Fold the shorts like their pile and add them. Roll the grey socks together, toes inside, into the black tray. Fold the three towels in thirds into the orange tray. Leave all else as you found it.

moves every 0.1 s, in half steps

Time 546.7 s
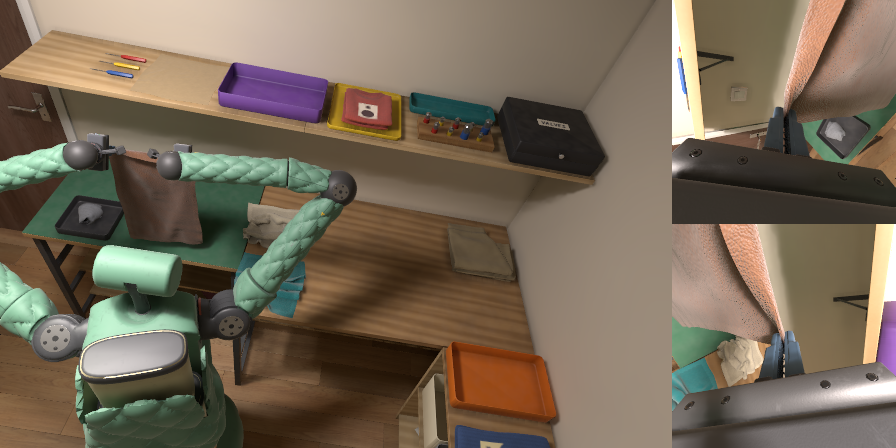C546 R412752551501556583501417556004e537728506 L347752552501556583499583444004e235764471

hold
hold
hold
hold
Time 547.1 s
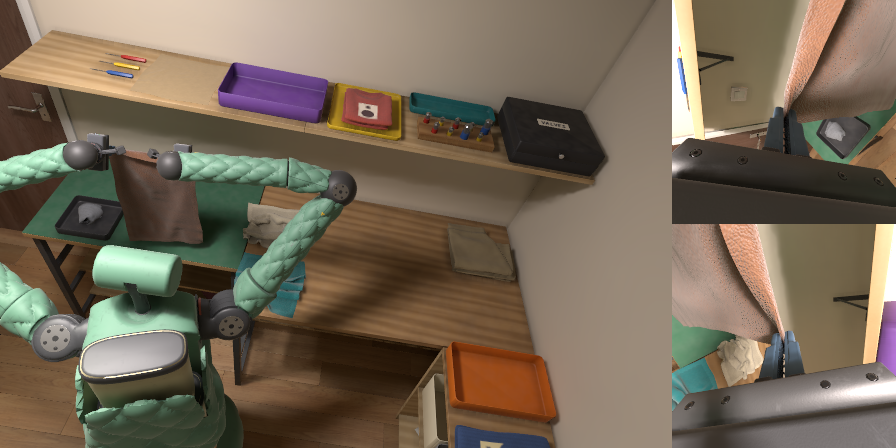C546 R412752551501556583501417556004e537728506 L347752552501556583499583444004e235764471

hold
hold
hold
hold
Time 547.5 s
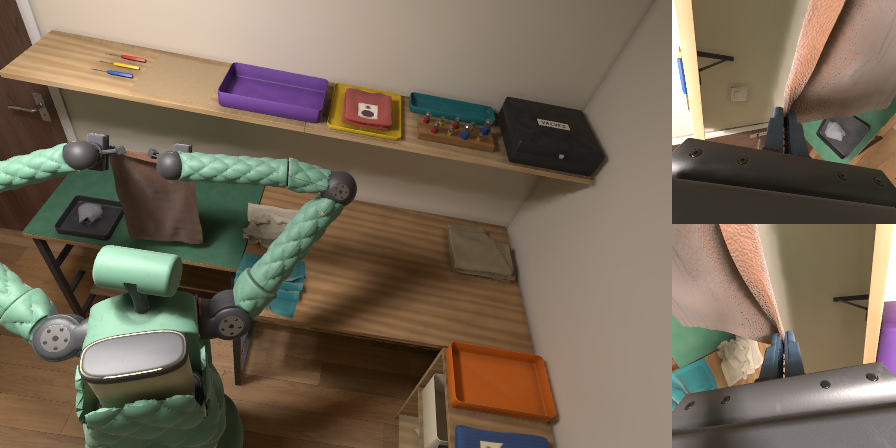C546 R412752551501556583501417556004e537728506 L347752552501556583499583444004e235764471

hold
hold
hold
hold
hold
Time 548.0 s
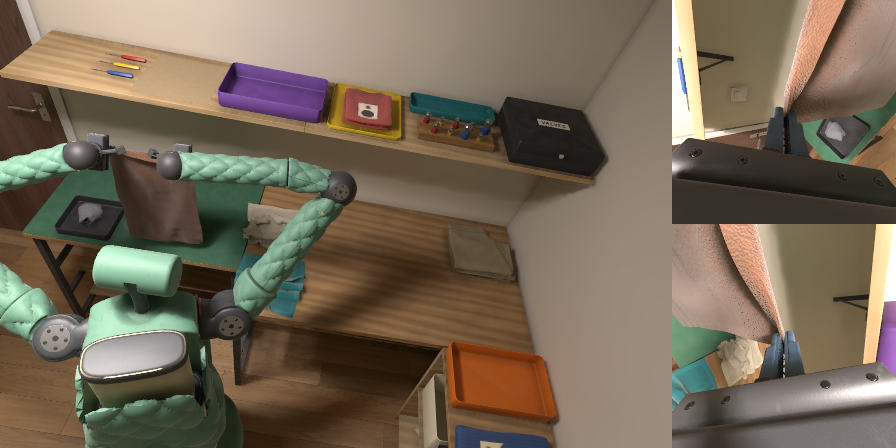C546 R412752551501556583501417556004e537728506 L347752552501556583499583444004e235764471

hold
R500500498 L502500498
R502502500 L502502498
R502506502 L502506502
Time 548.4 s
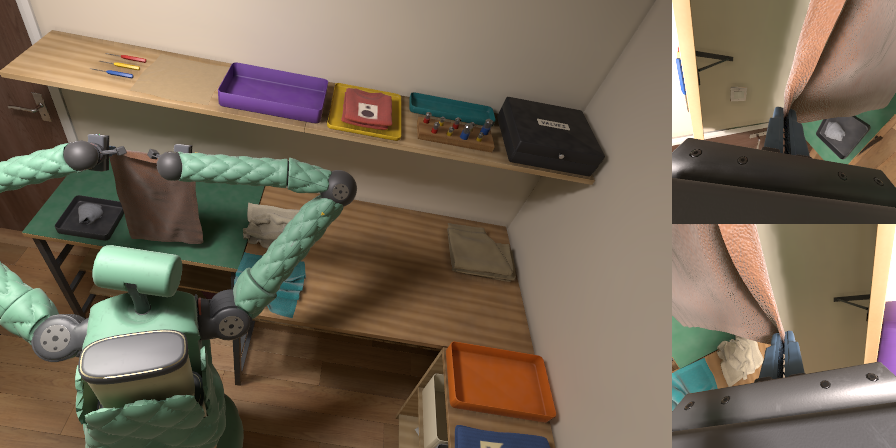C546 R412752551501556583501417556004e537728506 L347752552501556583499583444004e235764471

R501510504 L501508504
R500512508 L500512508
R500512510 L500514510
R501512514 L501514514
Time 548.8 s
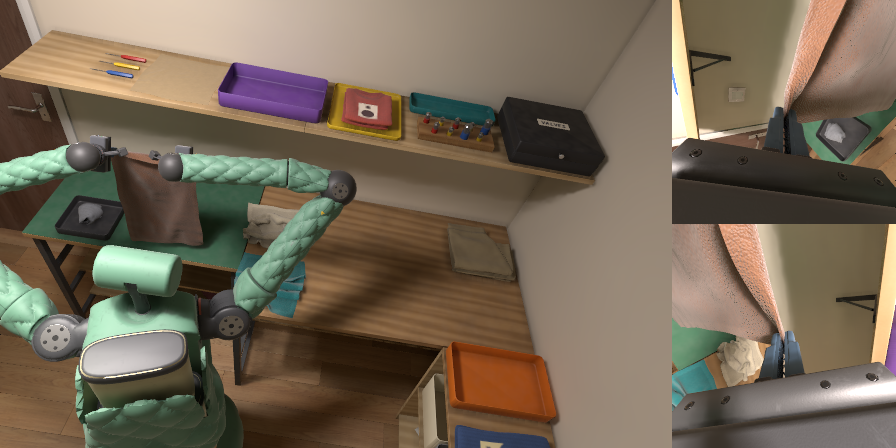C546 R412756554501556583501417556004e537729508 L347756554501556583499583444004e235766472

R503512517500502500500 L501512516498500500500
R502510521498500500500 L502510521e502506511
R500510522498500500500 L501508525498500500500
R501510525498500502500 L501508525
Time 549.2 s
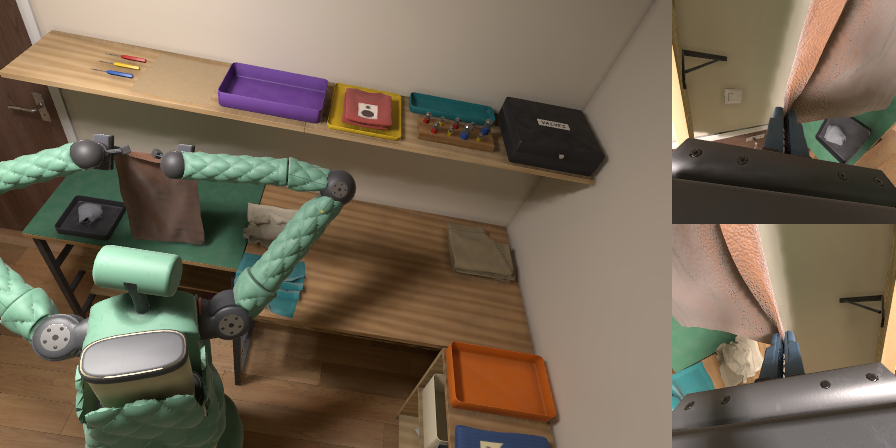C546 R412759559501558582501418558004e537731510 L347759560501557582500582443004e235767474

R501510527e497510516 L501510525498502502500
R501510527 L501512527
R501512525498500500500 L501512527498500500500
R501514525496500499500 L500514524498500500500
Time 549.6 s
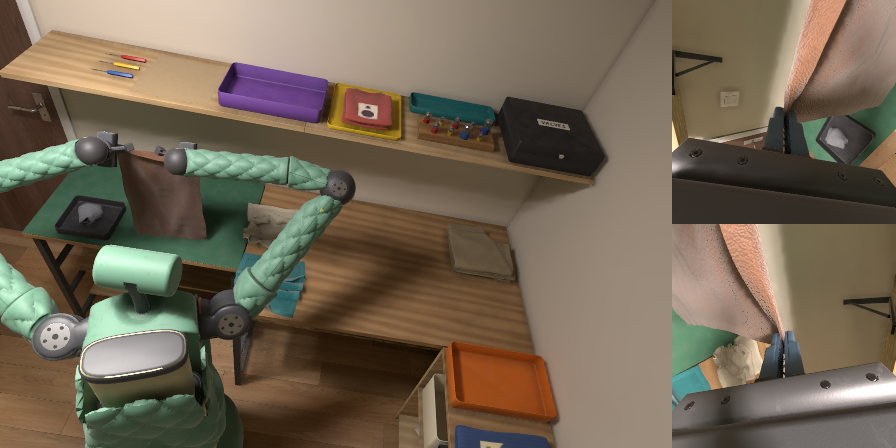C546 R412762565501559581501419559004e537733513 L348762566501559581499581441004e236768478

R501516525496500501500 L500516524496500501500
R500518524496502501500 L501518525496500501500
R501520525496502501500 L501518525496500499500
R500520524496500501500 L501520525496500499500
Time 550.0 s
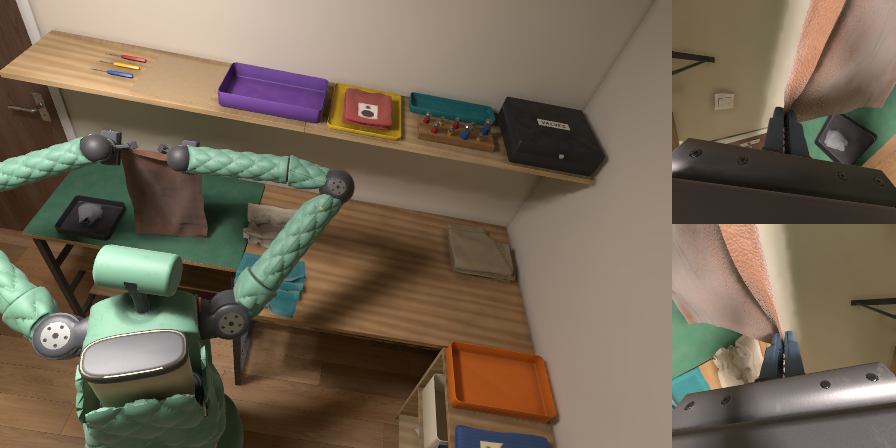C546 R412767572501562578501422562004e537736516 L348766572501562579499579438004e238770481

R501522525496500501500e494514519 L500522524496500501500
R501524527494500499500e492512519 L501524527494500501500
R499524526494500499500e492514521 L499526526494500501500
R499526526496500501500e494516523 L499528526496500501500
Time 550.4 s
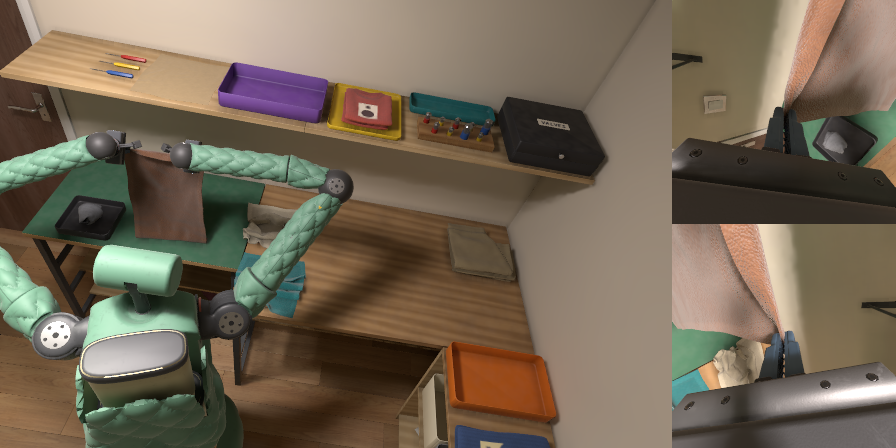C546 R412772578501565576501424565004e537739519 L348773579501565576499576435004e239773485

R501528527496500501500 L501528527496500499500
R501530527496500501500 L501528527494500499500
R500530524494500501500 L501530527
R500526522 L500526522496502501500e507514516
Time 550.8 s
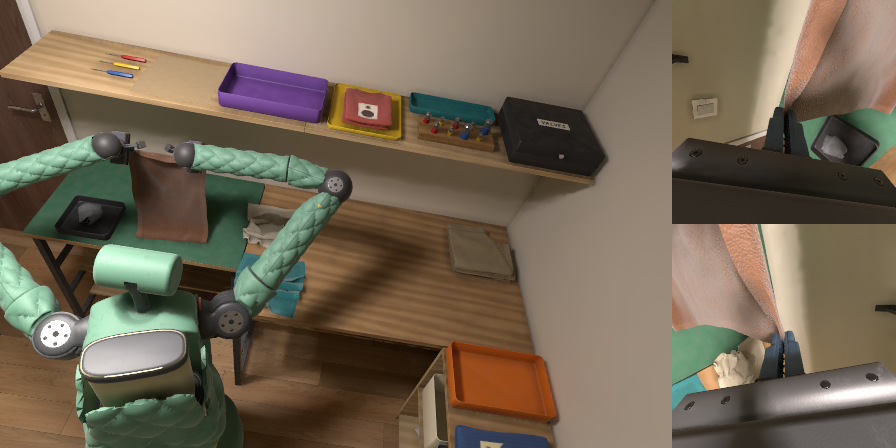C546 R412780584501568573501427568004e537742523 L348780585501568574499574432004e240776489

R500522520496500499500 L499522518496502501500
R500514512 L500514512
R499508506 L501508506498500500500
R500502502 L500502502
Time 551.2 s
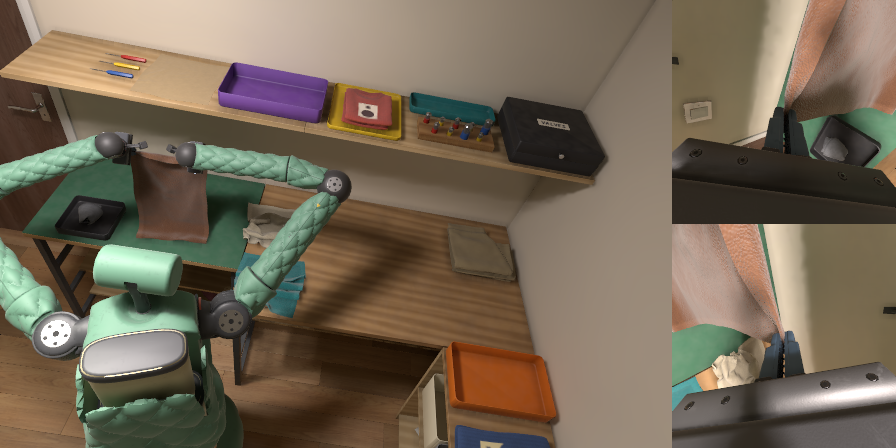C546 R413783587501569572501428569004e536744525 L348783588501569572499572431004e241777490

hold
hold
hold
hold
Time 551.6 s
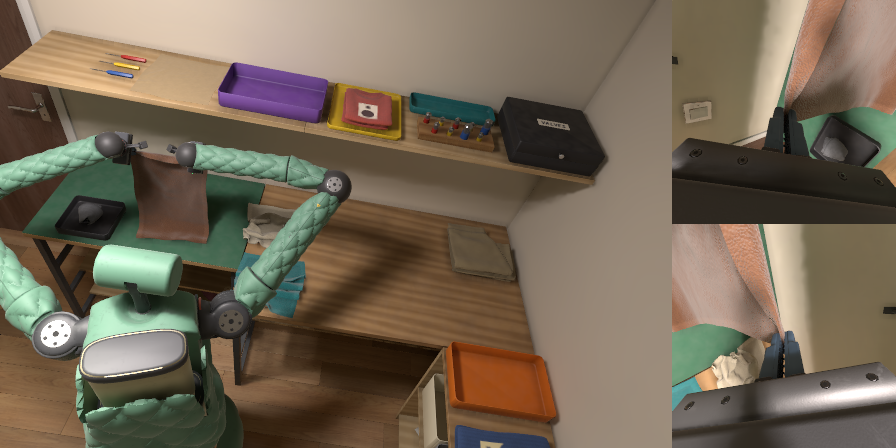C546 R413783587501569572501428569004e536745525 L348783588501569572499572431004e241777490

hold
hold
hold
hold
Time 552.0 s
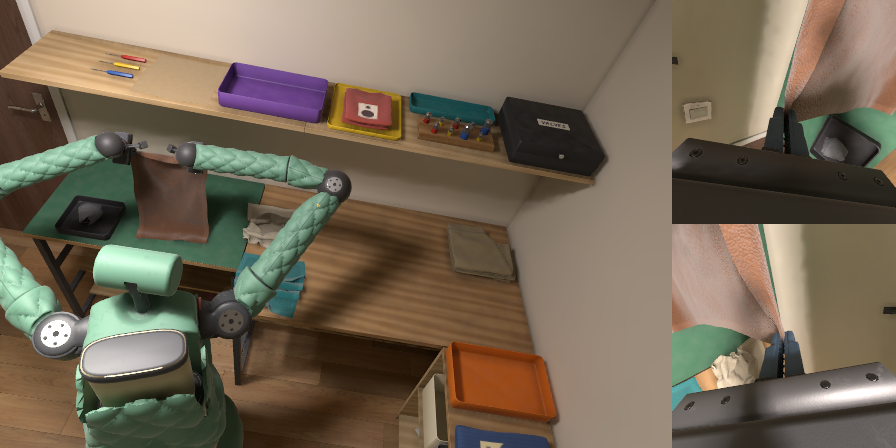C546 R413783587501569572501428569004e536745525 L348783588501569572499572431004e241777490

hold
hold
hold
hold
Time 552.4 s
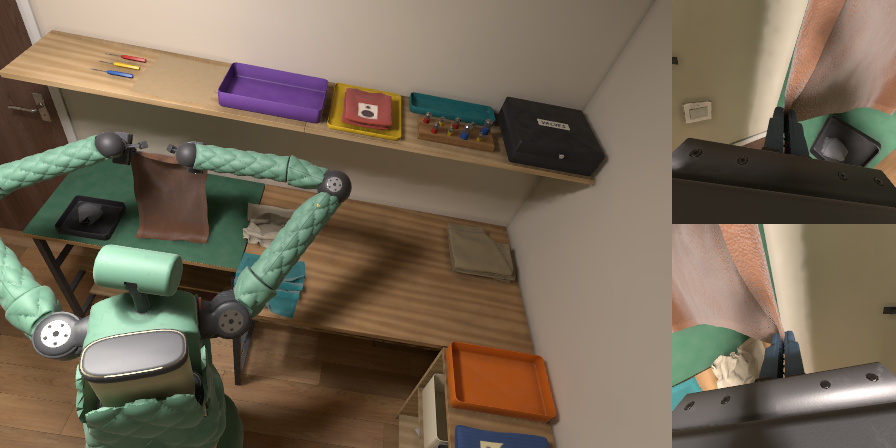C546 R413783587501569572501428569004e536745525 L348783588501569572499572431004e241777490

hold
hold
hold
hold
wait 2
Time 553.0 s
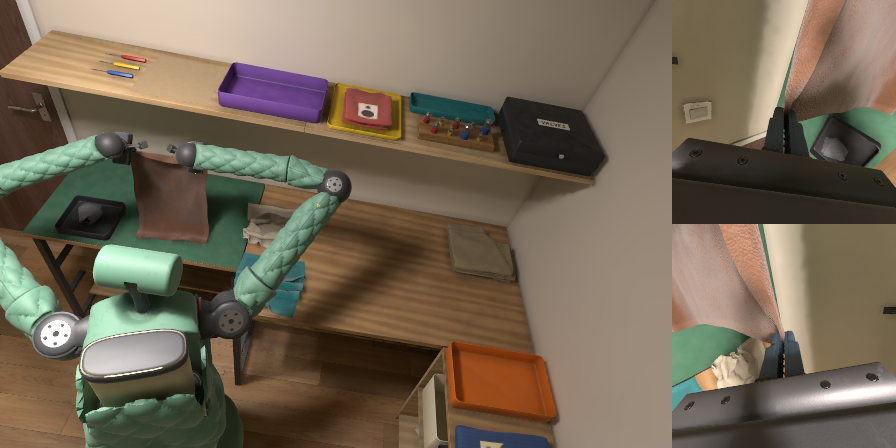C546 R413783587501569572501428569004e536745525 L348783588501569572499572431004e241777490

R500502502498500502500 L500504502
R500510508496500501500 L500510508498500500500
R500522520494502501500e489506516 L500520520494500501500
R500530531492502499500 L500530531492500500500
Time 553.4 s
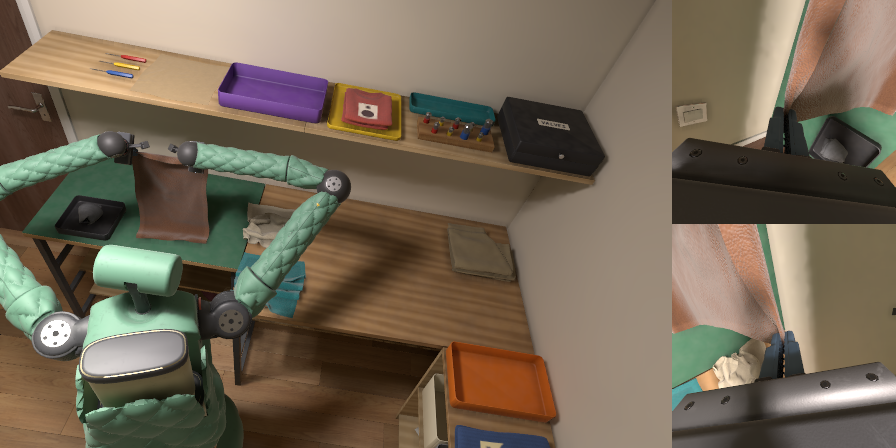C546 R413787591501571570502430571004e536745526 L348787592501571570499570429004e242778492

R501536539492500500500 L499538538492500500500
R500544543492500500500 L500544543492500500500
R500544543490500500500 L500544545490500500500
R500544543490500500500 L500542543490500500500e520520532
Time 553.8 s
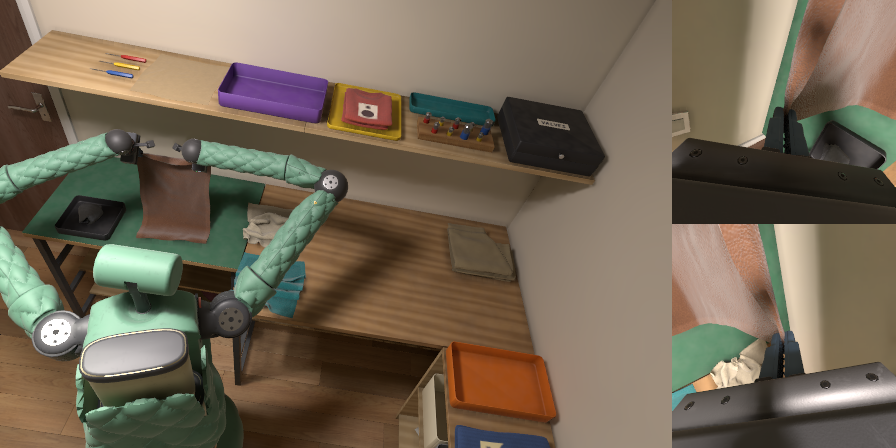C546 R413797601501576564501435576004e534750532 L348797602501576565499565424004e245783498

R500544543490500500500 L500544543492500500500e521520530
R500544545492500500500 L500544543492500500500
R500544545490500500500e480524531 L500544545490500500500
R500542545490500500500e478520530 L500542545490500500500
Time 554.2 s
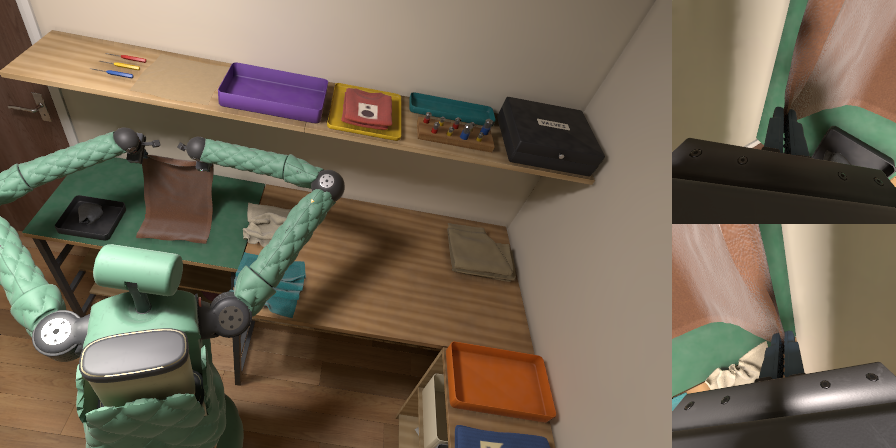C546 R413807612501581559501441581004e532755537 L348807612501581559498559419004e249786504

R500542545490500500500e478524532 L500544543490500500500
R500544543492500500500e478526532 L498544542490500500500
R500544543492500500500e478526532 L498544544490500500500
R500544545490500500500e475528534 L500544545492500500500
